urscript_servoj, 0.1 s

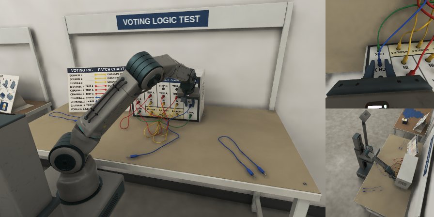R joints -112 -43 -126 86 -28 40 -14, 635 -319 122, 51 1 -86, -1 100 1, 27. Torso joints 454. Base. Camera -413 -493 544, 88 28 -39, 29 -96 -4
servoj([-1.9469, -0.7519, -2.1976, 1.4955, -0.4862, 0.6955, -0.2499])
rq_move(191)
set_torso([0.454])
set_base([0.000, 0.000, 0.0000])

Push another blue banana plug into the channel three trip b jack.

servoj([-1.8150, -0.7080, -2.0911, 1.5716, -0.4449, 0.7296, -0.3484])
set_base([0.000, 0.000, 0.0004])
